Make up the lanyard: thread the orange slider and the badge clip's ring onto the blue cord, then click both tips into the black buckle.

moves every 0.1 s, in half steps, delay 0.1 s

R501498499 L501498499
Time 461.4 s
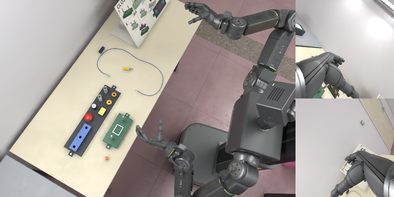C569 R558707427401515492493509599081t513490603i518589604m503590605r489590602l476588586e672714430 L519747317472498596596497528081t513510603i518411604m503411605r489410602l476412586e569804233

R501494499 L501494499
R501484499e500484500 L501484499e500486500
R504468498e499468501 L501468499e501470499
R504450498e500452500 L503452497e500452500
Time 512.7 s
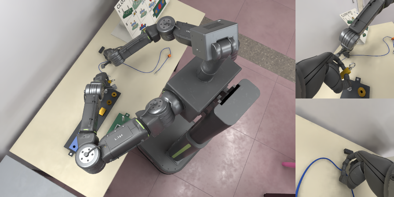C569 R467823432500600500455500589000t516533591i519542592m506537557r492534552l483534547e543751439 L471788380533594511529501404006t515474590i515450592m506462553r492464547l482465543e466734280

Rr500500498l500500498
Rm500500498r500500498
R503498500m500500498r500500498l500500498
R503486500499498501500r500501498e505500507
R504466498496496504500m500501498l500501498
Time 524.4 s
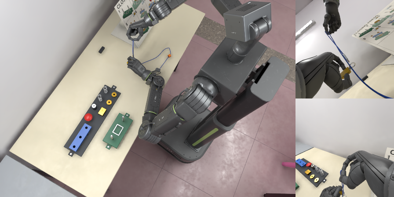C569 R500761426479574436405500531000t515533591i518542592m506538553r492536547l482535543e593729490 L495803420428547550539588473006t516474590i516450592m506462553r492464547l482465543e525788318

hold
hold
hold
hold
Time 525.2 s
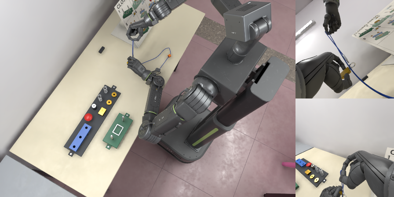C569 R500761426479574436405500531000t515533591i518542592m506538553r492536547l482535543e593729490 L495803420428547550539588473006t516474590i516450592m506462553r492464547l482465543e525788318

hold
hold
R503502500
R503504500 L501498496
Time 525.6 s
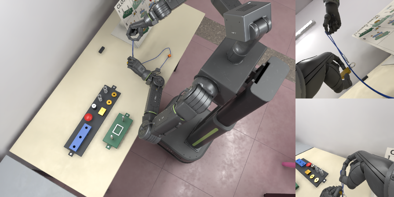C569 R500761426479574436405500531000t515533591i518542592m506538553r492536547l482535543e593729490 L495803420428547550539588473006t516474590i516450592m506462553r492464547l482465543e525788318

hold
R503504497 L500500494
R503504497
R501504499
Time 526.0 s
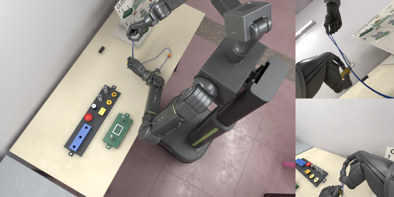C569 R500762426479574436405500531000t515533591i518542592m506538553r492536547l482535543e593729490 L495803419428547550539588473006t516474590i516450592m506462553r492464547l482465543e525788317

R503510500
R503516500 L503498500
R503522500
R501524499e499508499
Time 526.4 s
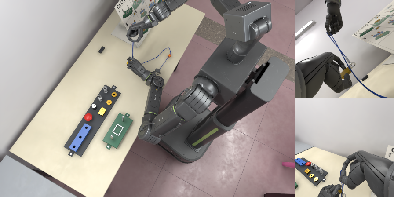C569 R500764426479574436405500531000t515533591i518542592m506538553r492536547l482535543e594730490 L495803419428547550539588473006t516474590i516450592m506462553r492464547l482465543e525788317

R501526499
R501524499
R503518500
hold
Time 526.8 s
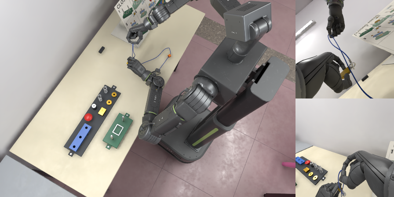C569 R500768426479574436405500530000t515533591i518542592m506538553r492536547l482535543e593733490 L495803419428547550539588473006t516474590i516450592m506462553r492464547l482465543e525788317

hold
hold
hold
hold
R501492499
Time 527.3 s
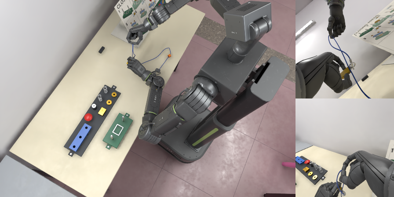C569 R500769426479574436405500531000t515533591i518542592m506538553r492536547l482535543e594733490 L495803419428547550539588473006t516474590i516450592m506462553r492464547l482465543e525788317

R501486499
R501482499
R503482497
R503486500 L500498500
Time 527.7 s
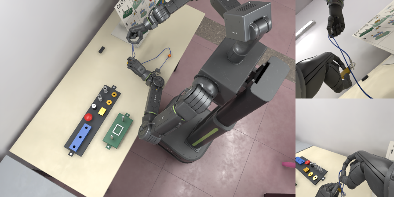C569 R500767426479574436405500531000t515533591i518542592m506538553r492536547l482535543e593732490 L495803419428547550539588473006t516474590i516450592m506462553r492464547l482465543e525788317

R503490500
R503494500 L499498501
hold
hold
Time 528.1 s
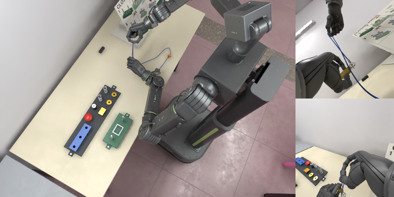C569 R500765426479574436405500531000t515533591i518542592m506538553r492536547l482535543e594731490 L495803419428547550539588473006t516474590i516450592m506462553r492464547l482465543e525788317

L500500500
hold
hold
L501498499
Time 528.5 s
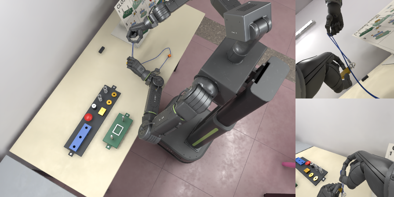C569 R500765426479574436405500531000t515533591i518542592m506538553r492536547l482535543e594731490 L494803420428547550539588473006t516474590i516450592m506462553r492464547l482465543e525788318

hold
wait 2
R501502499
R501504499
R501508499
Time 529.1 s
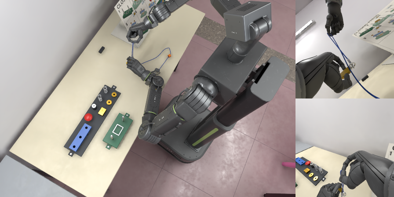C569 R500766426479574436405500531000t515533591i518542592m506538553r492536547l482535543e593731490 L494803419428547550539588473006t516474590i516450592m506462553r492464547l482465543e525788317

R503510500
R503514500 Lt499495498i500505498
R503516500
R501516499
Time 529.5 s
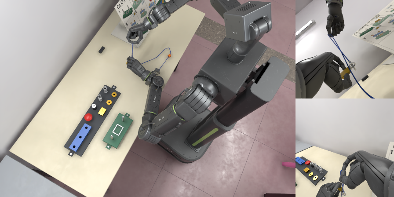C569 R500768426479574436405500531000t515533591i518542592m506538553r492536547l482535543e594733490 L494803419428547550539588473006t515474590i515450592m506462553r492464547l482465543e525788317

R501516499
R501516499
R503514500
hold
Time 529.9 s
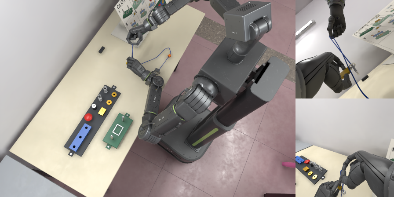C569 R500770426479574436405500531000t515533591i518542592m506538553r492536547l482535543e593734489 L494803419428547550539588473005t515474590i515450592m506462553r492464547l482465543e525788317

hold
hold
hold
hold
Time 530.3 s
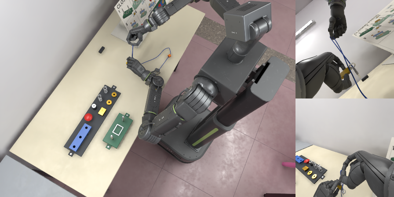C569 R500772426479574436405500531000t515533591i518542592m506538553r492536547l482535543e594735489 L494803419428547550539588473005t515474590i515450592m506462553r492464547l482465543e525788317

hold
hold
R510504498 L501498499
R517510496 L500498497
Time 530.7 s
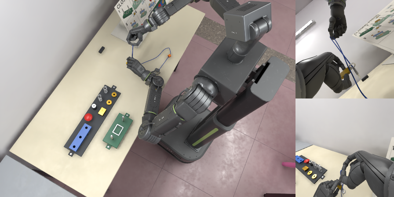C569 R500772426479574436405500531000t515533591i518542592m506538553r492536547l482535543e594735489 L494803419428547550539588473005t515474590i515450592m506462553r492464547l482465543e525788317

R525518496 L498500496
R530522497 L498500493501500501500
R530526500 L498500490
R527528503e519514506 L496500486
